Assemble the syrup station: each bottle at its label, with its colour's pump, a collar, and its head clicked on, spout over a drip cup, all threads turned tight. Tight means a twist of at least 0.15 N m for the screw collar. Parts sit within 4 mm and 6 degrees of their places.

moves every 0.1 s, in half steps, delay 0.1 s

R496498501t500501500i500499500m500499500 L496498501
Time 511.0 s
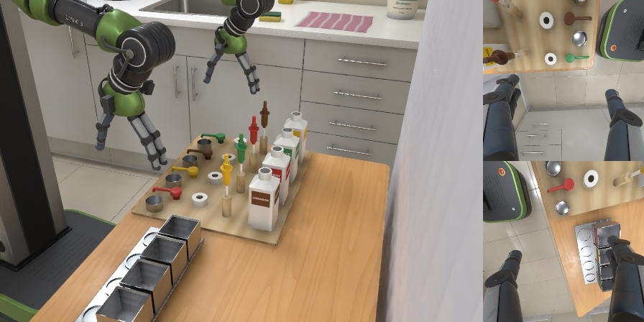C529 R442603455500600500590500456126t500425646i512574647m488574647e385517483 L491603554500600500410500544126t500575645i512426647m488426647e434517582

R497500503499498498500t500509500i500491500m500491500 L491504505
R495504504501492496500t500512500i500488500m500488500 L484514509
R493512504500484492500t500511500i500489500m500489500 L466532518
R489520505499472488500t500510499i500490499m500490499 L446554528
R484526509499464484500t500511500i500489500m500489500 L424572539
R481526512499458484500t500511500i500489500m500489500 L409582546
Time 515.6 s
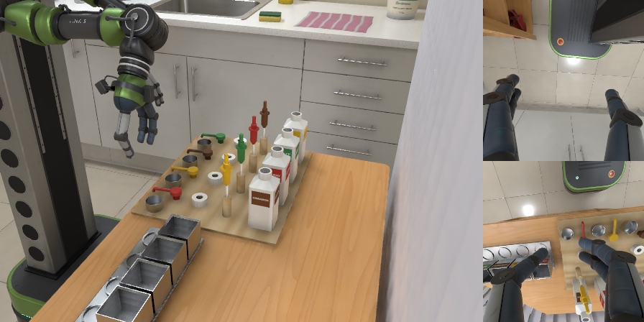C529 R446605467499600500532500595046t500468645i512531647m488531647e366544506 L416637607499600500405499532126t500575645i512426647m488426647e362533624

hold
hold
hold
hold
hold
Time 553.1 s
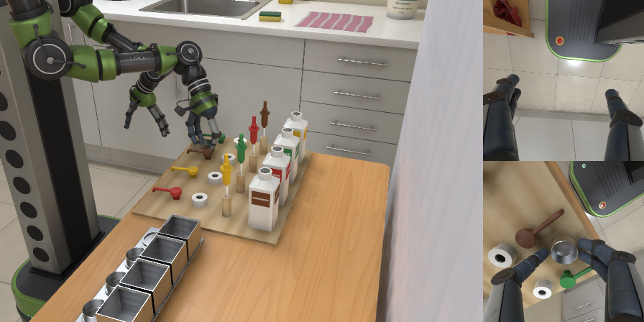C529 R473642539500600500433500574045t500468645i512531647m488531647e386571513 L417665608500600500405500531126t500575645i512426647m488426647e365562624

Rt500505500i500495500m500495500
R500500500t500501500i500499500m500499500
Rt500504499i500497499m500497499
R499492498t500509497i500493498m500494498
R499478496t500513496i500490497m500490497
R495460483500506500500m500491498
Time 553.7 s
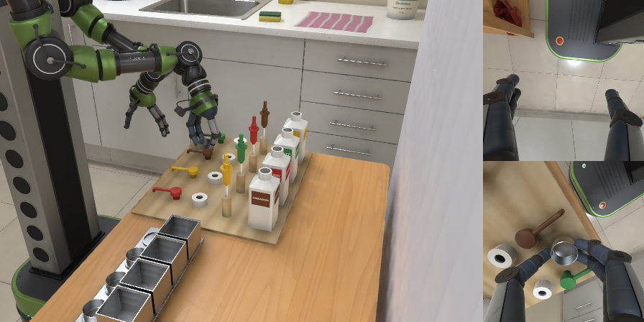C529 R473642539500600500433500574033t500475645i512525646m488525646e386571513 L417665608500600500405500531126t500575645i512426647m488426647e365562624

R490448459500512500500i500490498m500491498
R484450425500522500500
R480462396500530500500
R475476372500538500500m500491498
R474484362500542500500
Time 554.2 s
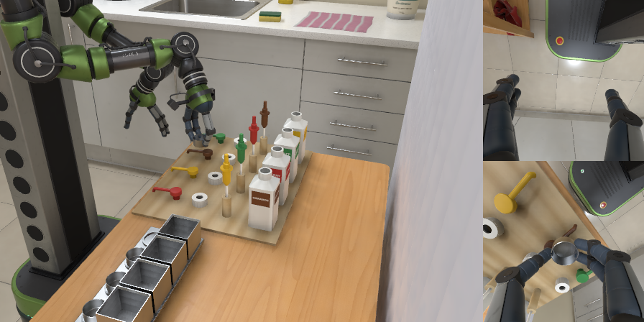C529 R471633527500600501443500582031t500476644i512524646m488524646e381572510 L417665608500600500405500531126t500575645i512426647m488426647e365562624

R471488358500544500500
R470490357500544500500
R472490356498542501500
R472490354498542501500
R472490356498544501500
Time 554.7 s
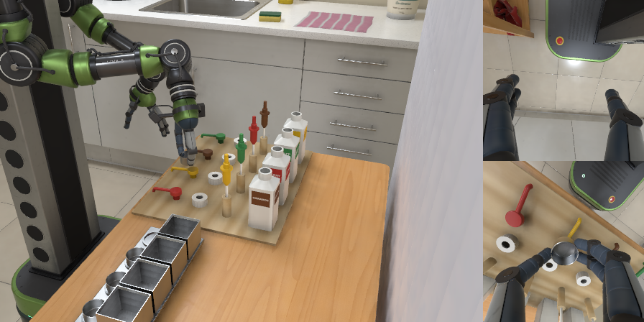C529 R465631498500600501470499595031t500476644i512524646m488524646e374573506 L417665608500600500405500531126t500575645i512426647m488426647e365562624

R472490354498544501500
R472490354498544501500
R472490354498544501500
R472490356500544500500
R472490356500542500500
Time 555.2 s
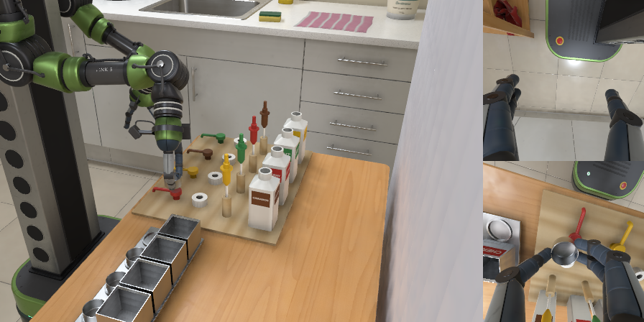C529 R460629469501600502500498600031t500476644i512524647m488524646e375573505 L417665608500600500405500531126t500575645i512426647m488426647e365562624

R473490360498540501500
R476490369498538501500
R478500392498532501500
R485514421498524501500
R490528451498516501500
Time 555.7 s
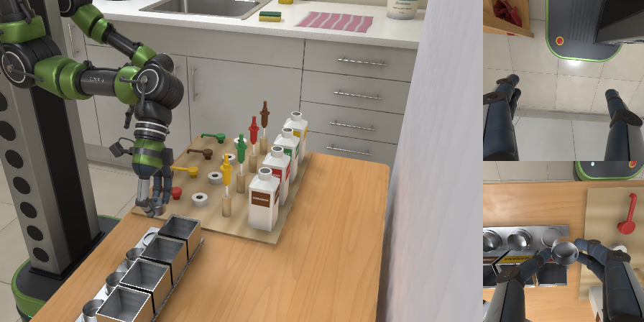C529 R455628443501600502526498597031t500476644i512524647m488524646e382572501 L417665607500600500405500531126t500575645i512426647m488426647e365562624

R495538474
R497534488
R498522494
hold
hold
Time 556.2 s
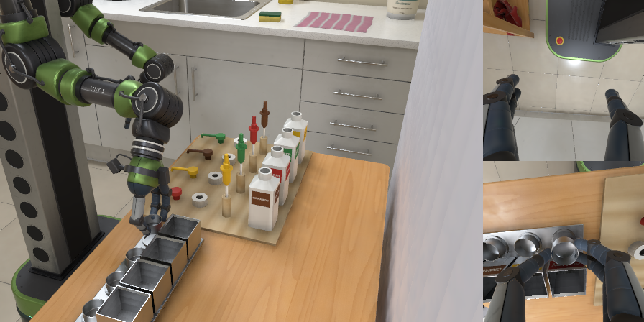C529 R454634439501600502531498595031t500476644i512524647m488524646e385571498 L417665607500600500405500531126t500575645i512426647m488426647e365562624

hold
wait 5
R499508502
R499518502
R499526502501500502500t500510498i500489497
R498530501
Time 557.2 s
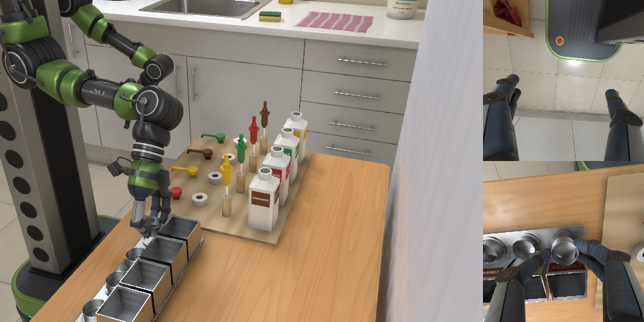C529 R454636439501600501531499595031t500476644i512524647m488524646e385571498 L417665608500600500405500531126t500575645i512426647m488426647e365562624

R498530501
R498526501
R498518501
hold
hold
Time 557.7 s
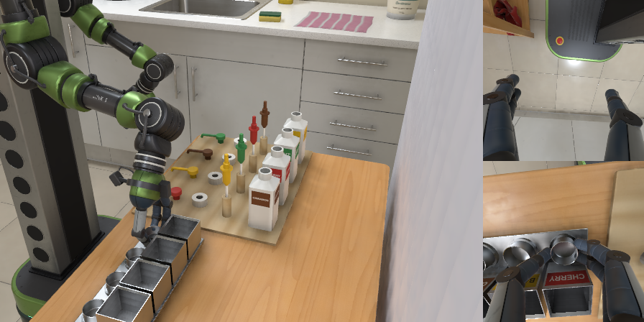C529 R454641439500600502531499595031t500475645i512524646m488524646e386571498 L417665607500600500405500531126t500575645i512426647m488426647e365562624

hold
R498500501t500508498i500493498m500494499
Rt500503499i500498499m500498499
R500498500t500499500i500501500m500501500
R500496500t500498500i500502500m500502500
R501484502t500497500i500503500m500503500
R499466502t500496500i500504500m500504500
R501440502t500495500i500505500m500505500
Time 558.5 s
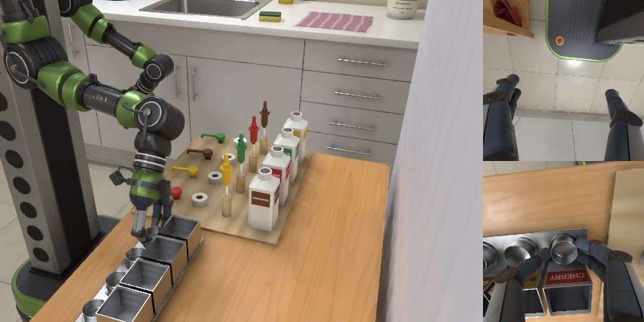C529 R454640438500600502531499595037t500472645i512527646m488526646e386571498 L417665607500600500405500531126t500575645i512426647m488426647e365562624

R505422503
R523418508i500503500m500503500
R548422515500498500500
R578424525500496500500
R601422531
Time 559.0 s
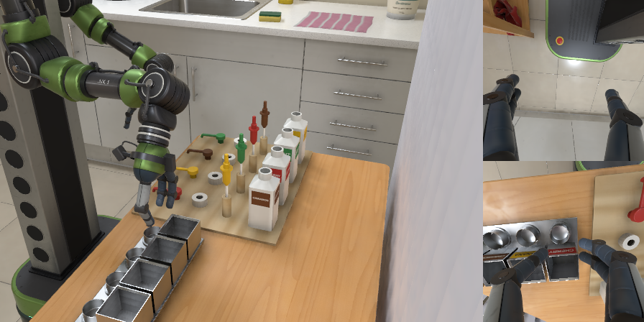C529 R457627439500600501531499595046t500468645i512531646m488531646e387571497 L417665608500600500405500531126t500575645i512426647m488426647e365562624

R612418534500496500500
R615416537500494500500
R615416537500494500500
R615420537500494500500
R611438536
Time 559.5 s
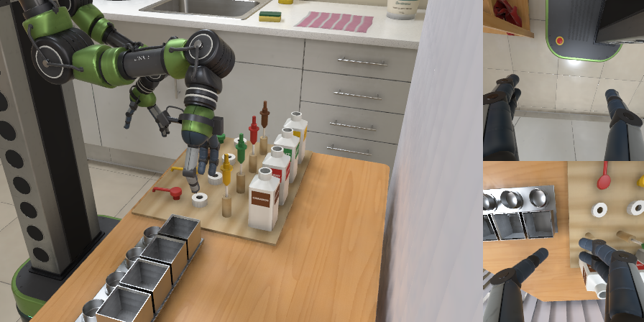C529 R481610447500600501527499596046t500468645i512531646m488531646e404566493 L417665607500600500405500531126t500575645i512426647m488426647e365562624

R606460535500496500500
R608486535500494500500
R610502534
R594508529499496498500
R571508523
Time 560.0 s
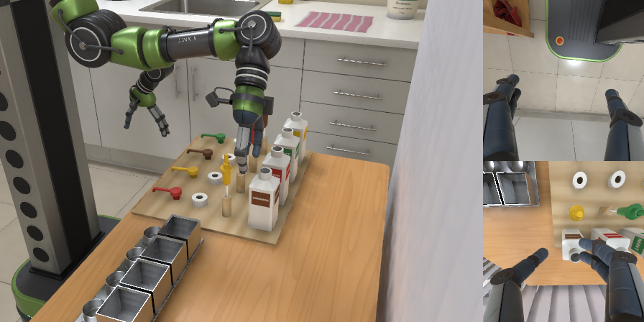C529 R504605453499600501524500597046t500468645i512531646m488531646e423556492 L417665608500600500405500531126t500575645i512426647m488426647e365562624

R539504513499498498500
hold
hold
hold
hold
